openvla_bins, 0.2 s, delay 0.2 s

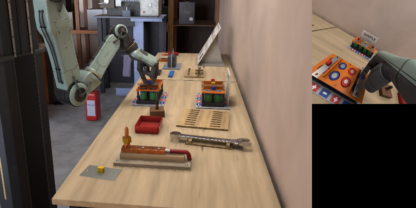R -33 -110 1651, 2 89 46, 99 3 -11, 4, tips 19 41 148, 21 73 150, 8 54 76, -14 52 67. Base. Camera 513, 0 -95 -31

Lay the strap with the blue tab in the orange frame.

128 128 128 128 128 128 1 128 128 128 128 128 128 128 128 128 128 128 128 128 128 128
